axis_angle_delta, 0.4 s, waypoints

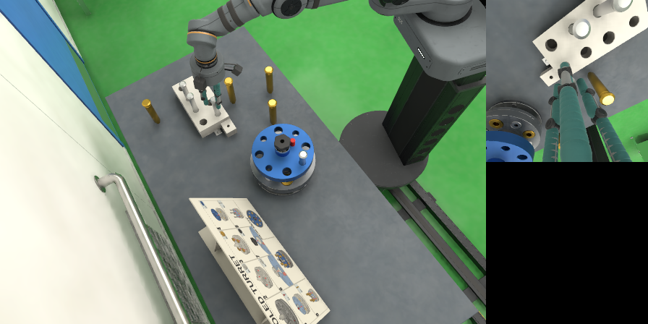R 753 -60 132, 8 -1 -100, 42 -91 5, 37. Base. Camera 729 669 1122, -1 -43 -90, -96 25 -11

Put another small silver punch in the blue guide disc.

position: 0.1 0.0 -0.2; rotation: -0.04 -1.00 0.04 0.2; gripper: 1.6
base: 0.0 0.0 0.0
